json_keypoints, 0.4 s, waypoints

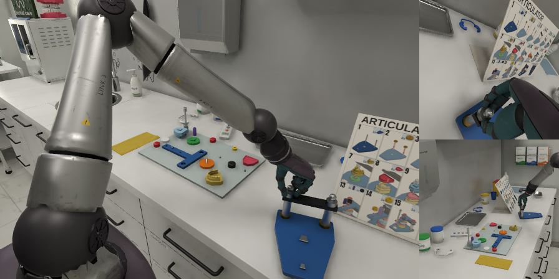R 538 -155 108, -1 1 -100, 76 -65 -1, 16, tips 11 31 124, 25 62 125, 6 62 125, -10 41 57, -21 41 52. Base. Camera -3 -321 549, 68 56 -48, 63 -78 -1
{"arm": {"points": [538.9, -155.5, 227.7, 524.2, -142.9, 107.9, 551.8, -166.6, 107.6], "thumb": [11.0, 30.6, 123.6], "index": [25.1, 62.3, 125.4], "middle": [6.2, 61.6, 124.7], "ring": [-9.6, 40.5, 57.3], "little": [-21.5, 40.7, 52.0]}, "base": [0.0, 0.0, 0.000]}

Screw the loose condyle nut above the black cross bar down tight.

{"arm": {"points": [538.5, -154.2, 228.2, 535.0, -144.8, 108.2, 542.2, -163.9, 108.3], "thumb": [21.0, 50.7, 116.7], "index": [22.6, 51.8, 122.2], "middle": [6.2, 53.8, 121.1], "ring": [-10.6, 41.7, 56.2], "little": [-21.6, 41.9, 50.8]}, "base": [-0.1, -0.4, 0.000]}
